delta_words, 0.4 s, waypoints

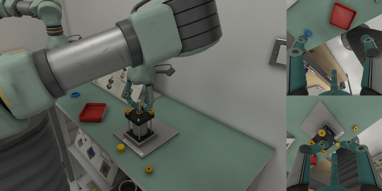R -11 377 594, 0 100 0, -51 -1 -86, 35, tips 0 -26 146, 23 13 146, -22 13 146. L -343 343 819, 0 100 0, 70 0 -71, 142, tips 0 82 147, 71 -41 147, -71 -41 147. Base. Camera 566, -1 50 86, 100 3 0

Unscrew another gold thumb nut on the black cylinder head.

R left 12 up 8 away 87 ccw 1 open 1t500500500i499499500m501500500 L away 1 B500500500
